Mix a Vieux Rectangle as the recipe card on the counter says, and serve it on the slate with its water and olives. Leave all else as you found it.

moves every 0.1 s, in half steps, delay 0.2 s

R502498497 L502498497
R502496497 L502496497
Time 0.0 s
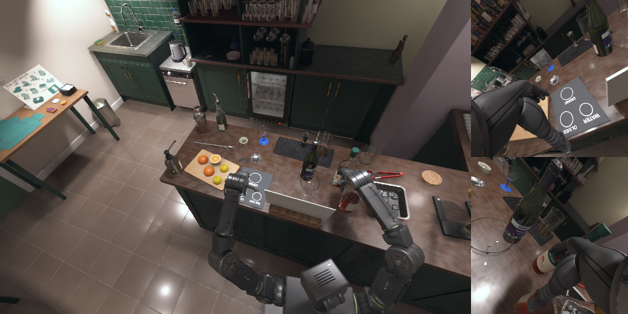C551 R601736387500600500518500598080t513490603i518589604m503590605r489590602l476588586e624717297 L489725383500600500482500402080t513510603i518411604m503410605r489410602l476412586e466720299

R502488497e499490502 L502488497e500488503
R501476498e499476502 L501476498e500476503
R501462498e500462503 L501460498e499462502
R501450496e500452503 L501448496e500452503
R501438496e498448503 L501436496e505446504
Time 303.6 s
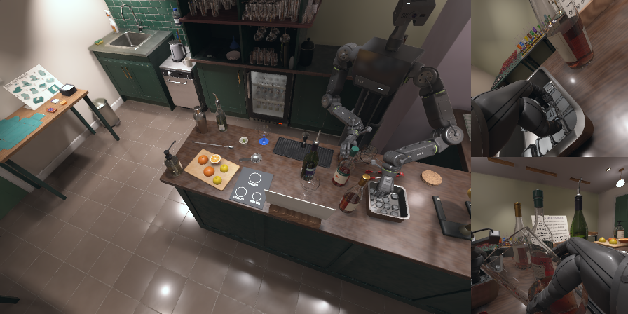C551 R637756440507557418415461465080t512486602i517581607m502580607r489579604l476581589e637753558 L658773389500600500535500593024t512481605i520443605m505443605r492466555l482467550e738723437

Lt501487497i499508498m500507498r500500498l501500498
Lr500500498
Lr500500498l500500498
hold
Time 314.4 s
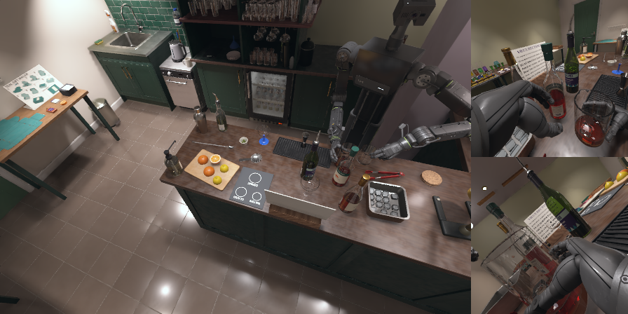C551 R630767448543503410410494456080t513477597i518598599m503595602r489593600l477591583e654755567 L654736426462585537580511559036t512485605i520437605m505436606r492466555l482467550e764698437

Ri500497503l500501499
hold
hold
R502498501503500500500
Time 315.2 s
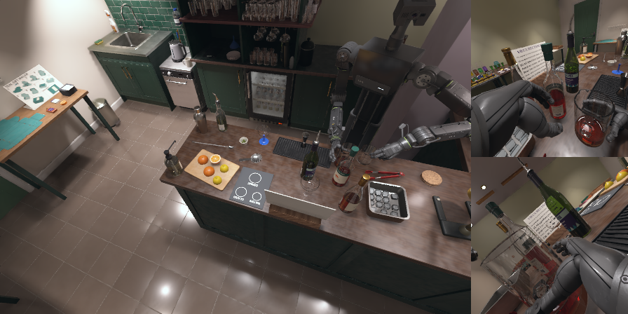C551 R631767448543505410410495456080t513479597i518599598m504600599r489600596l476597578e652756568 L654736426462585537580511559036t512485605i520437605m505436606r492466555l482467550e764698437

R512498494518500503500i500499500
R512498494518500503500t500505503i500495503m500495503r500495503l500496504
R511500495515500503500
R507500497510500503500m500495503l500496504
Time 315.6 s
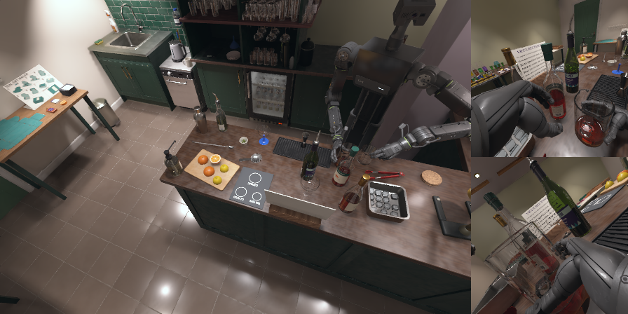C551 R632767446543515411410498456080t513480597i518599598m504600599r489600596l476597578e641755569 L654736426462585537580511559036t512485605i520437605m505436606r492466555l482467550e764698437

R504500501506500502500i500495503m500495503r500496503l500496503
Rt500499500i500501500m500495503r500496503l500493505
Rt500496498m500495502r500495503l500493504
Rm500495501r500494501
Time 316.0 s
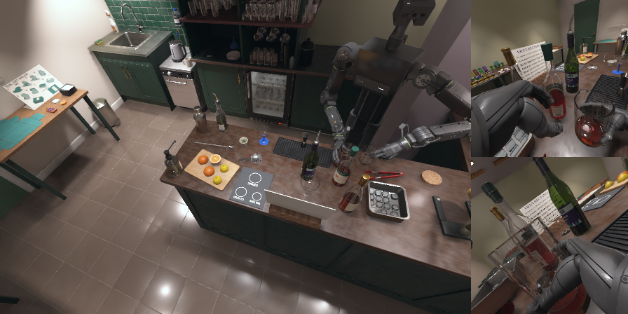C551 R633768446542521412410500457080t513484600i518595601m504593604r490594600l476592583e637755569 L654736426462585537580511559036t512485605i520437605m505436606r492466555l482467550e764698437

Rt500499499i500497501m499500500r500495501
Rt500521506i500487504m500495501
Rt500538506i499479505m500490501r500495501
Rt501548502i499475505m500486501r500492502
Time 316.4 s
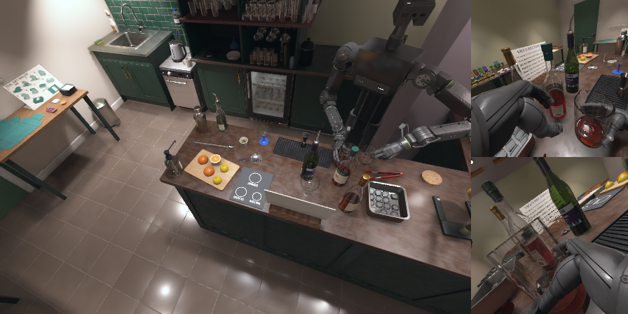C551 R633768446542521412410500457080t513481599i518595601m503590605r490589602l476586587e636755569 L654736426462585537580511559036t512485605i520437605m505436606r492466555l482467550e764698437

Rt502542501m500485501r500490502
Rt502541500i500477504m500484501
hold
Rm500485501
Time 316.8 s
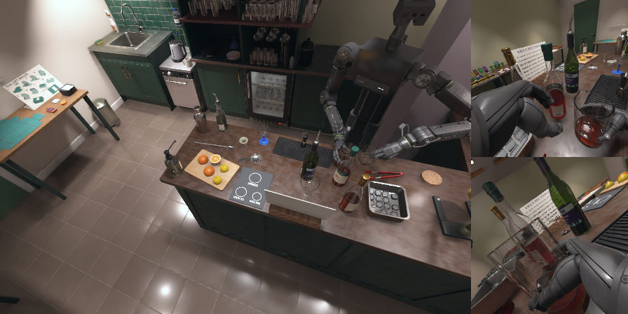C551 R634768446543521412410500456080t512490602i517590603m503589605r489588602l476586587e637755569 L654736426462585537580511559036t512485605i520437605m505436606r492466555l482467550e764698437

hold
R500496503
R500490503501500498500
R500480503
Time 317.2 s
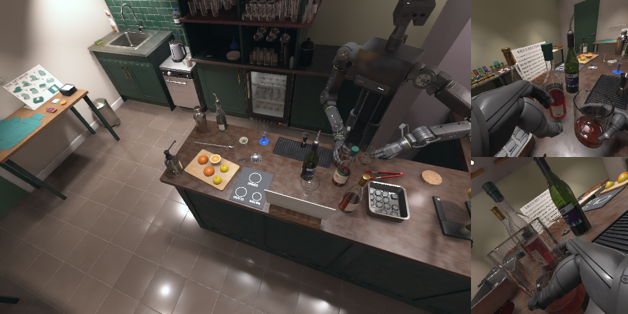C551 R634768446542521412410499456080t513490603i518590603m503589605r489588602l476586587e637755569 L654736426462585537580511559036t512485605i520437605m505436606r492466555l482467550e764698437

R500464503
R500452503t501540500m501483501l500502499
R502454504
R502460504
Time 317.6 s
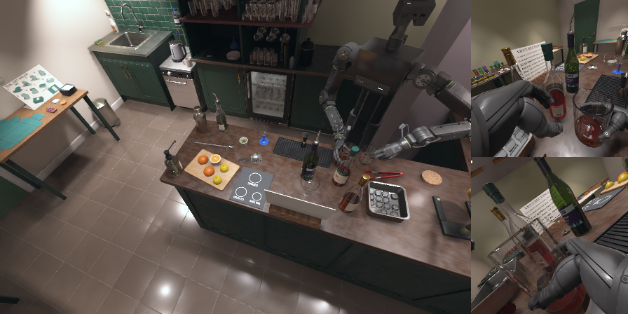C551 R634765446542521412410500457080t512491603i517590603m502589605r489588602l476586586e633754569 L654736426462585537580511559036t512485605i520437605m505436606r492466555l482467550e764698437

Rt502539500l500502499
hold
hold
hold
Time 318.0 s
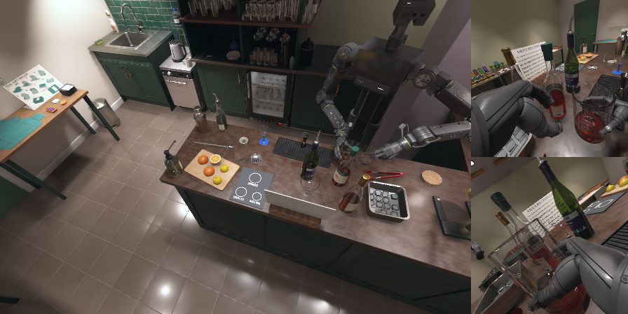C551 R634759446543521412410500457080t512490603i517591602m502590605r489589602l476589585e630753569 L654736426462585537580511559036t512485605i520437605m505436606r492466555l482467550e764698437

R499492512499502502500t501538500r502489502l500499501 L502494501502496501500
R500486524497506500500 L504488495504490505500
R499478546497514500500 L513474482510480510500
R499470566496520499500t500537500r501488502l501498501e542510555 L524460470514470515500
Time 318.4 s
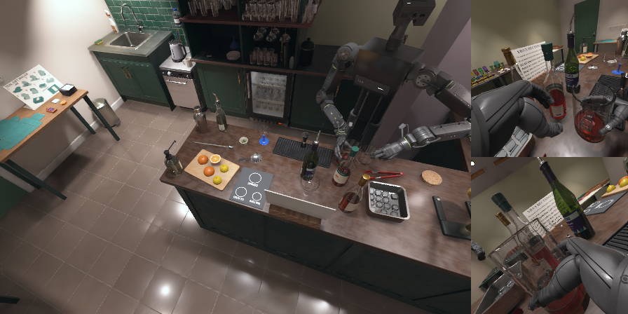C551 R634759446542521412410500457080t512491603i517591602m502590605r489589602l476589585e631754570 L654735426461584537580511560036t512485605i520437605m505436606r492466555l482467550e764698437

R498462588494526501500e559508572 L541440458520460520500
R499456600492530501500e572504582 L552426452525458523500
R496456601492530501500e577500581 L557420452526460522500
R494460590492528501500e571496569 L555422456526464522500
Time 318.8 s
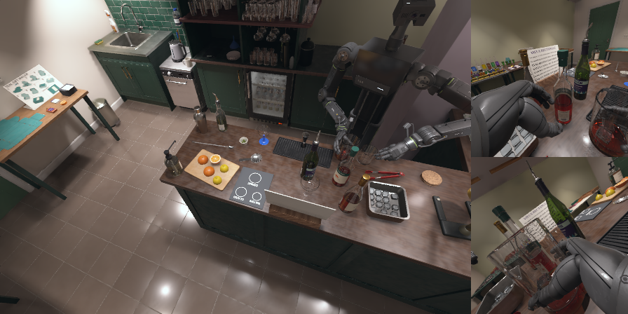C551 R633754457532519407405499468080t512491603i517591602m502590605r489589602l477587586e640755581 L658728419447577536566511574036t512485605i520437605m505436606r492466555l482467550e768676437

R496470566494520501500 L541438463521470515500
R497478545497514500500 L528456476515480511500
R500488524 L512476487508488506500
Rt500536500i500475504l500501500
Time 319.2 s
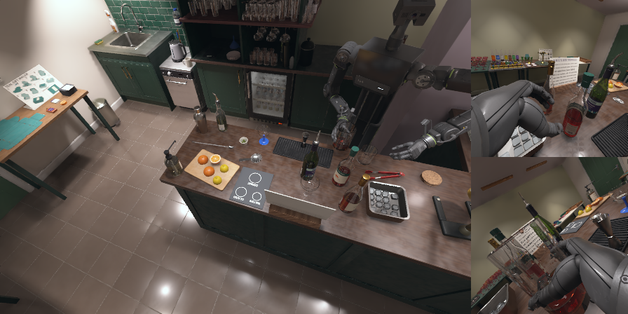C551 R632748470517516403402497482080t512491603i517591602m502590605r489589602l477587586e649754591 L666716412432565534549506587036t512485605i520437605m505436606r492466555l482467550e769656442

hold
hold
Rt500535500m501482501r502487503l500498501
hold
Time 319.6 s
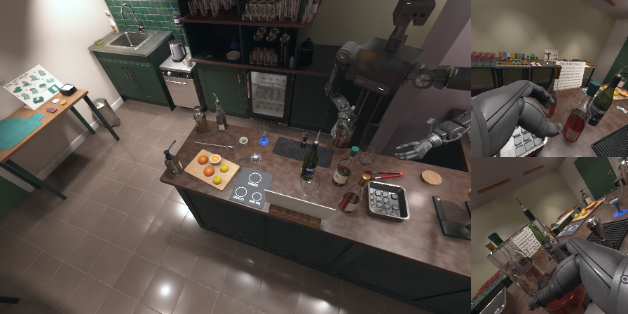C551 R632747472516516402401498484080t512491603i517591602m502590605r489589602l477587586e650754592 L667714410430563533546504589036t512485605i520437605m505436606r492466555l482467550e770656443

Rt500536500i500474504m501481501l499497502
L501500506
Rr501488502l500499501
L503500507
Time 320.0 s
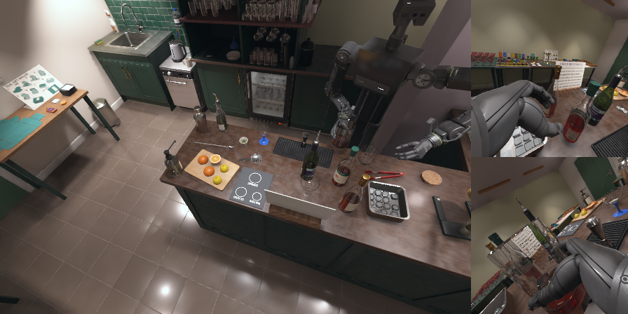C551 R632747472516516402401498484080t513491603i517591602m502590605r489589603l476585587e650754592 L667714410430563533546504589036t512485605i520437605m505436606r492466555l482467550e770656443

hold
L501500506
hold
hold
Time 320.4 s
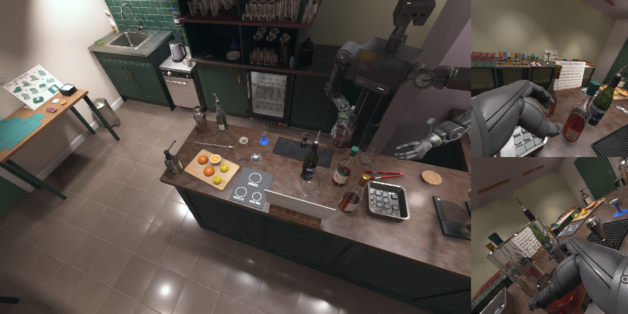C551 R632747472516516402401498484080t512490603i517589603m502589605r489588603l477585587e650754592 L667714410430563533546504589036t512485605i520437605m505436606r492466555l482467550e770657443

hold
B498497500
B492490500
B482480500
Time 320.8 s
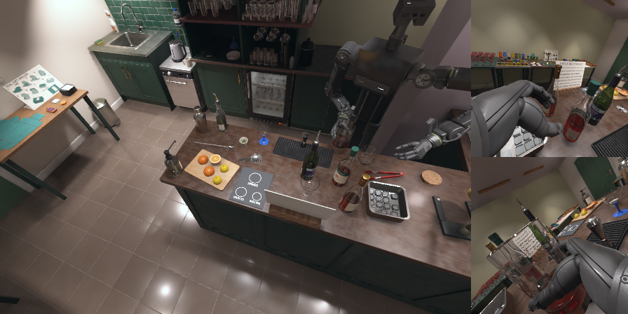C551 R632747472516516402401498484080t512490603i517589603m502589605r489588603l477585587e650754593 L667715410430563533546504589036t512485605i520437605m505436606r492466555l482467550e770657443

Ri501476504m502482501r502488502l499500500 B473470501
L501490523498500499500 B467461501
B463455501
B460453500
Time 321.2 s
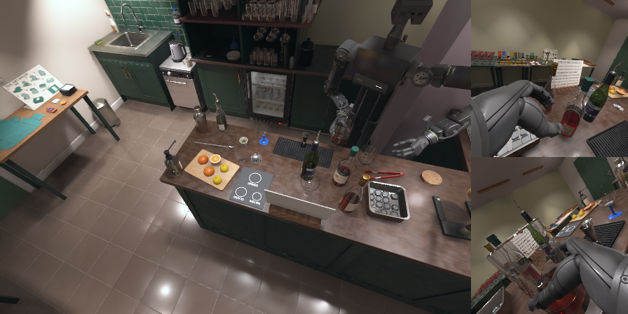C551 R632748484516516403401498484080t512490603i517589603m503589606r489588603l476585587e649754609 L667715422430563534546504589036t512485605i520437605m505436606r492466555l482467550e770657460

L496504502 B460454501
B463457501
B468463501
B475471500
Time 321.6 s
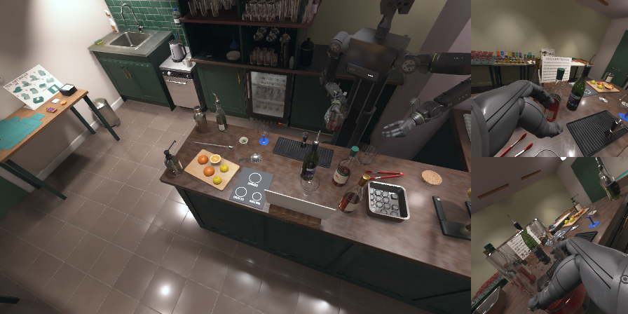C551 R630747511516515402401498484080t512490603i517589603m503589606r489588603l476585587e648754634 L665714450430564533546504589036t512485605i520437605m505436606r492466555l482467550e768656485

B484481500
B493491500
B501496499
B508495496
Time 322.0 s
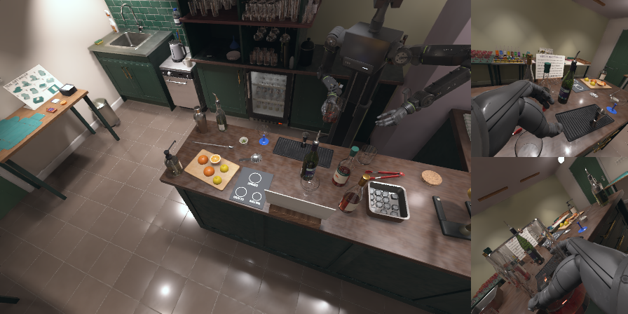C551 R630747527516515402401497483080t512490603i517589603m503589606r489588603l476585587e647754645 L665714465430564533546505589036t512485605i520437605m505436606r492466555l482467550e768656497

B513491493
B518486490
B523481487
B529476484
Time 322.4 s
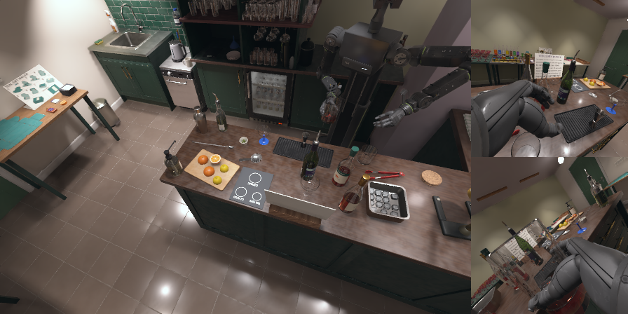C551 R625747524515516402401497485080t512490603i517590603m503589606r489588603l476585587e642754646 L659715462430563534547504588036t512485605i520437605m505436606r492466555l482467550e760657494

B533472482
B537469479
B541467477
Rt502537501m501482501r501488502l498500500 B545464475
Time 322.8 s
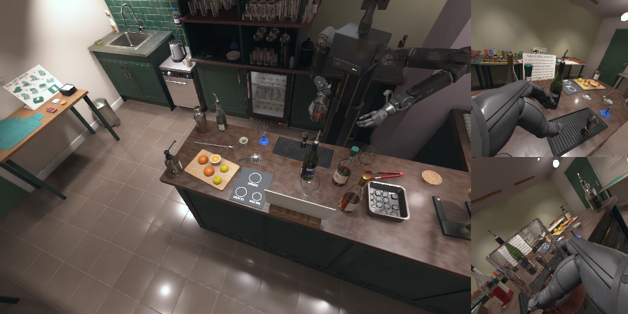C551 R604747529510516402401497490080t512490603i517589603m503589606r489588603l476585587e627754648 L635714465432563537551504586036t512485605i520437605m505436606r492466555l482467550e736657490

B548460473
B551457471
B553456470
B555455469
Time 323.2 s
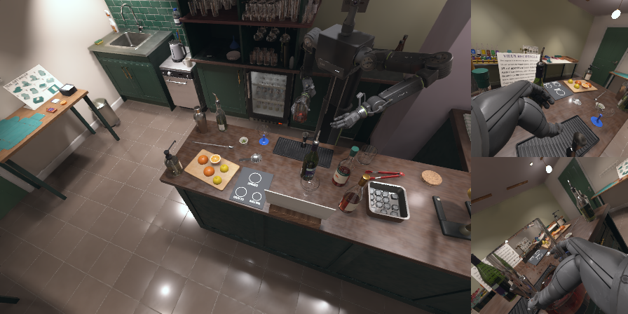C551 R574747534502516401400497497080t512490603i517589603m503589606r489588603l476585588e604754651 L600715468435563543558504582036t512485605i520437605m505436606r492466555l482467550e701657486

B556454469
B557453468
B557453468
Rl500501499 B556453468
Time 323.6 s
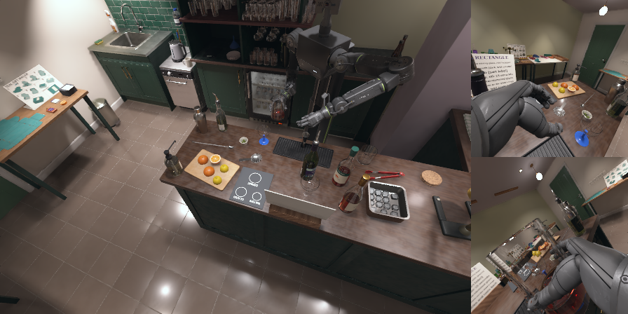C551 R537747544493516401400498507080t513490603i517589603m503589606r489588603l475585588e578754658 L557715476440563548565504576036t512485605i520437605m505436606r492466555l482467550e659656484

B555454469
B554455470
B553456471
B550458472
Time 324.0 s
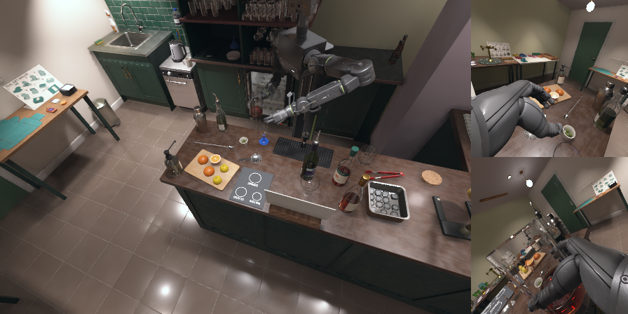C551 R501747558484516403401498516080t513489603i517589603m503589606r489588603l476585587e554754667 L514715488445563554572504569036t512485605i520437605m505436606r492466555l482467550e618656487

B547461473
B544465475
B540468478
B536471481
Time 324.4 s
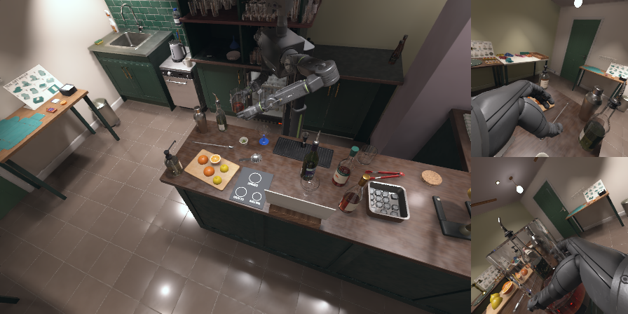C551 R470748573476516404403498524080t513489603i517589603m503589606r489588603l476585588e533754677 L478715502449564558577504563036t512485605i520437605m505436606r492466555l482467550e582656492

B531474483
B526478485
B521483488
B517487491
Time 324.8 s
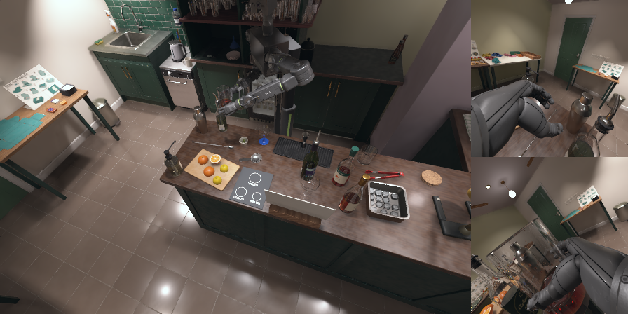C551 R450747584471516406404498529080t513489603i517589603m503589606r489588603l476585588e519754685 L454715513453563561581504559036t512485605i520437605m505436606r492466555l482467550e559656498

Rt500537501i500477504m500483501r500488502l501501499 B511492494
B505496497
hold
hold
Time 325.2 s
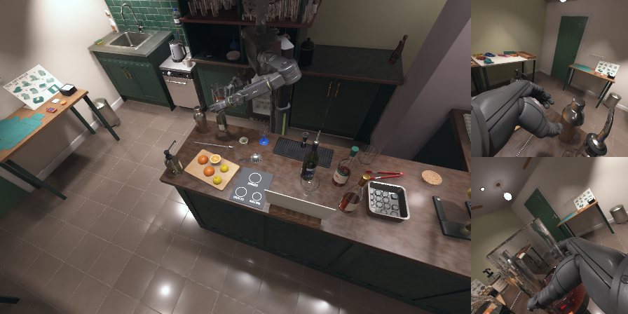C551 R442748590468516406405498532080t513490603i517589603m502589606r489588603l476585587e515754687 L444715519454564562582504557036t512485605i520437605m505436606r492466555l482467550e551656500

hold
hold
hold
hold
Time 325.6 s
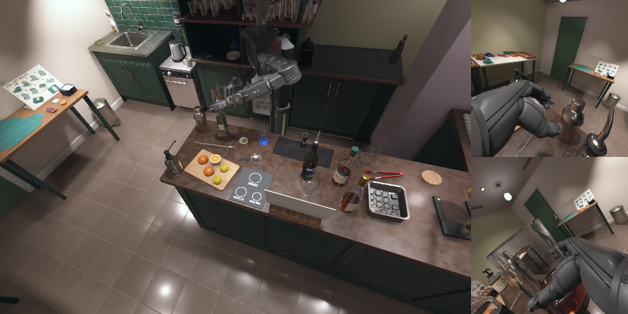C551 R443747589468516407405497532080t512489603i517589603m502589606r488588603l476585587e515754687 L445714518454563562582504557036t512485605i520437605m505436606r492466555l482467550e551656499

hold
hold
hold
Rt500538501i501477504m502483501r502488502l499501500 Lt500501500i500498500m500502499
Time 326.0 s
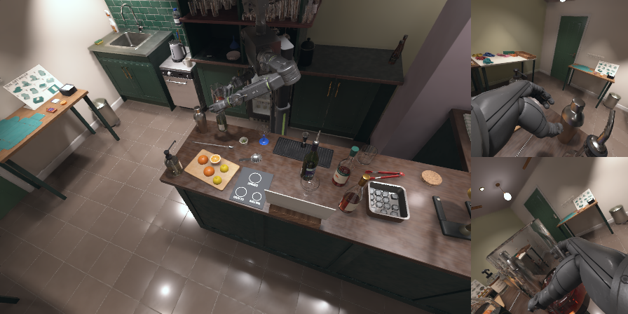C551 R442747590468516407405498532080t512489603i517589603m502589606r488588603l476585587e514754687 L444715519454563562582504557036t512485605i520437605m505436606r492466555l482467550e551656499

Lt500508501i498491502m499512493
Lt500517501i496482501m499524478
Rt500537501l501498501 Lt500522499i495479498m500524468
Lt501518497i495484496m501513469
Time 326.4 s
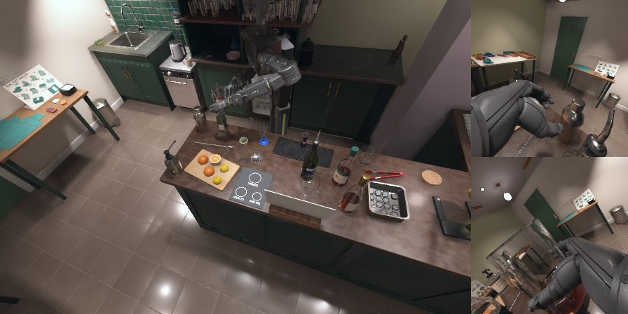C551 R442747590468516407405498532080t511489603i517589603m503589606r489588603l476586587e514754687 L444715519454563562582504557039t512489606i519430607m505444601r492466555l482467550e551656499

Rt501537501m501482501l501500500 Lm501503481
Li498495498m500501492
Rl499499500 Lm500501495
Lt500501500
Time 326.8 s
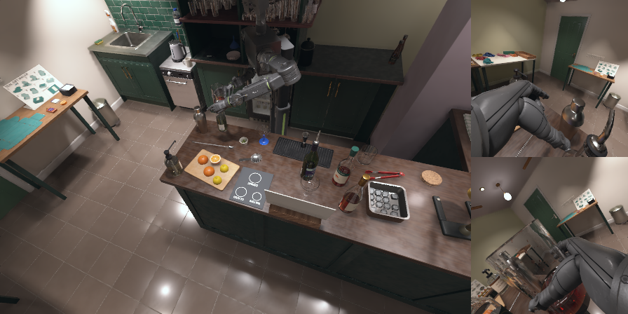C551 R442747590468516407405498532080t511489603i518589603m503589606r489588603l476586587e514754687 L444715519454563562582504557058t513509603i513415605m505463567r492466555l482467550e551656499

Rt503537501l499502499 Lm500500497
Rl499504498
Rm500483501l501502499
Rr501488502l501499501 L502500504t500498501i500503501
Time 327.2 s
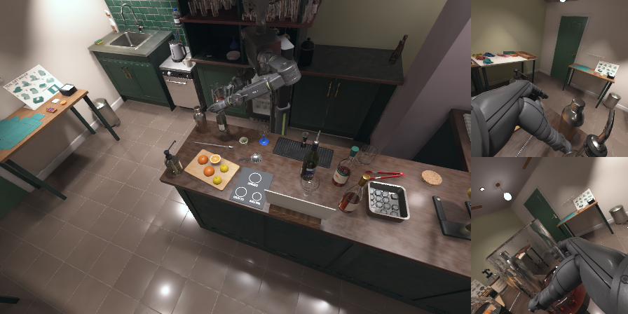C551 R442747590468516407405498532080t511490603i518589603m503589606r489588603l475587586e514754687 L444715519454563562582504557060t513511603i513414605m505464563r492466555l482467550e551656499

L497506500498496496500t500492501i500508497
Rl500498501 L490518497496490492500t500490498i500512491
L473540486495480484500t500488494i500510488
Ri500477504l500501500 L456564473492470474500i500509489
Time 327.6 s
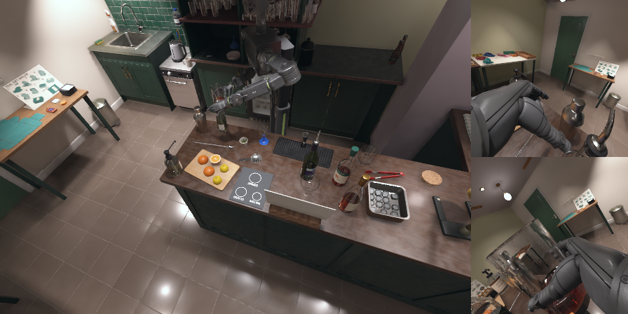C551 R442747590468516407405498532080t512490603i517590603m502589606r489588603l476586587e514754687 L444715518454564561582503558052t513507604i513421605m505463562r492466555l482467550e552661498

L441586455491460464500i501510494
L432598443492454457500i501511497
Rm501483501r501489502l500497501 L427602440494452451500t498504490i501509499
L424598448494452446500t499500488
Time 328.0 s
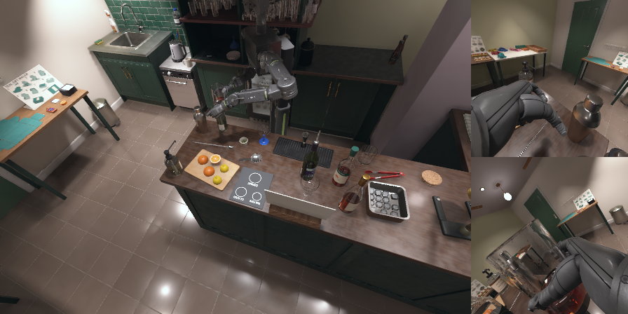C551 R442747589468516407405497532080t512490603i517589603m502589606r489588603l476586587e514754687 L436727512455573551571494571030t514492607i513435592m505463562r492466555l482467550e544685495

Ri500476504m502482501r501488502l500501499 L421592465494456444500t500492491i501505500
Rl500503498 L420584484492460443500t501489494e334574545
L427582502490468446500t501490497e341534545
L437582511488474455500t501490499i500501500e362506543
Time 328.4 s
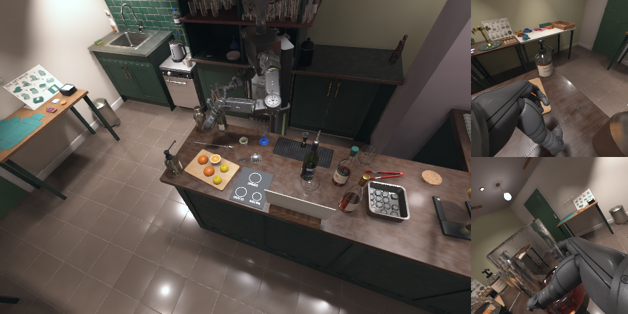C551 R442747589468516407405498532080t513489603i517589603m502588606r489587603l477584588e515754687 L424744503468586539545478586024t513490592i514443591m505463562r492466555l482467550e521707500

L461582513491484469500t500499500i500502500e405496532
L483580513t500500499i501505498m500500498r500500498l500499499e443496520
Rl498502499 L497578510t500499500i499500500m501500500r501500500l501500500e473504513
L506576509498498499500t500496500i499498500m500500501r500500501
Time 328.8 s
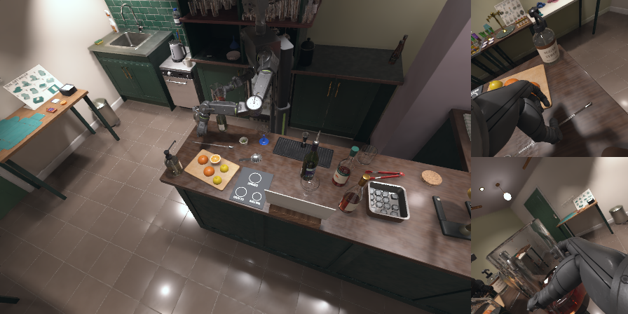C551 R442748590468516407405498532080t513489603i517589603m503589606r489587603l477585587e515754687 L414759504486594531527473592014t514481591i515445591m505464562r492466555l482467550e503708506

L506566509i499497501m500500501r500500501l500500501
Rt500537500i501477503m501483500r501489502l501499500 L506552509t500499500i500501500
L504532508t500499500i500500501
Rl500502499
